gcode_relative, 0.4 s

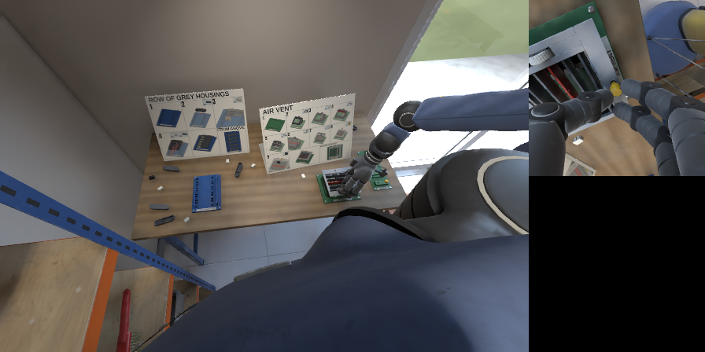R 346 -530 931, 0 31 -95, -70 68 22, 3, tips 0 -15 176, 15 14 178, -15 7 177. Camera 113 -43 1717, 47 -24 -85, -47 -88 -1

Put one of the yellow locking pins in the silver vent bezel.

G91 G1 X-1.1 Y-0.8 Z-6.4 A0.0 B0.0 C0.0 S0.0
